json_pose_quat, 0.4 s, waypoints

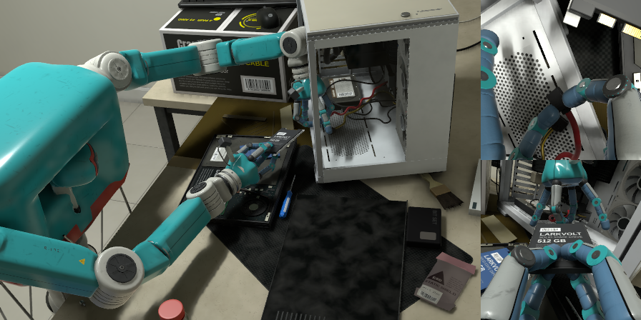R 436 317 99, 38 92 6, 82 -31 -48, 6, tips 0 -8 123, 9 0 123, 0 12 123, -12 0 123. L 514 453 85, 24 -29 -93, -75 -66 1, 9, tips 0 11 110, 75 0 122, 0 -11 110, -85 0 118. Camera 906 -751 936, -37 72 -59, 92 36 -14
{"right": {"position": [0.436, 0.317, 0.099], "rotation": [0.542, -0.649, -0.226, -0.484], "gripper": 0.006, "thumb": [0.000, -0.008, 0.123], "index": [0.009, 0.000, 0.123], "middle": [0.000, 0.012, 0.123], "ring": [-0.012, 0.000, 0.123]}, "left": {"position": [0.514, 0.453, 0.085], "rotation": [0.082, 0.894, -0.406, 0.173], "gripper": 0.009, "thumb": [0.000, 0.011, 0.110], "index": [0.075, 0.000, 0.122], "middle": [0.000, -0.011, 0.110], "ring": [-0.085, 0.000, 0.118]}}

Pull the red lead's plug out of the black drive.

{"right": {"gripper": 0.000, "thumb": [-0.001, 0.015, 0.107], "index": [-0.021, 0.001, 0.097], "middle": [-0.003, -0.021, 0.097], "ring": [0.021, 0.001, 0.097]}, "left": {"position": [0.521, 0.455, 0.080], "rotation": [0.072, 0.946, -0.278, 0.148], "gripper": 0.000, "thumb": [0.000, -0.001, 0.100], "index": [0.076, 0.000, 0.121], "middle": [0.000, 0.009, 0.094], "ring": [-0.084, 0.000, 0.117]}}
